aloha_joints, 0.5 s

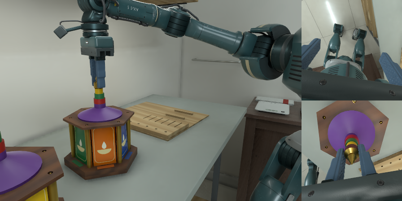R joints 113 35 -111 53 -71 96 8, 588 -331 236, -1 0 -100, 13 -99 0, 25. L joints 154 11 -112 77 -29 101 -121, 351 25 451, 0 0 -100, 0 -100 0, 110. Torso joints 378. Base. Camera 749 263 345, -46 -85 -26, -88 48 1
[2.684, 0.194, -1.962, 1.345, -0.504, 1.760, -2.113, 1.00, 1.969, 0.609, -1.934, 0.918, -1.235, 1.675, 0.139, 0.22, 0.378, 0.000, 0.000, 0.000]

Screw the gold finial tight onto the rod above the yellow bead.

[2.683, 0.196, -1.963, 1.347, -0.505, 1.759, -2.114, 1.00, 2.006, 0.600, -2.026, 0.929, -1.165, 1.632, 1.215, 0.18, 0.378, 0.000, 0.000, 0.000]
